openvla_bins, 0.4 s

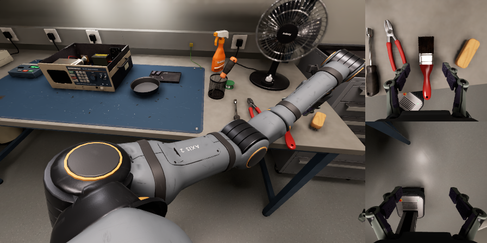R 594 336 481, 0 72 69, 62 54 -56, 106. L 414 -42 617, 8 42 91, 98 14 -15, 78. Camera 1342, 0 -72 -69

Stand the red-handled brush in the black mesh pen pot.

128 127 128 128 128 128 255 132 144 164 128 128 128 188
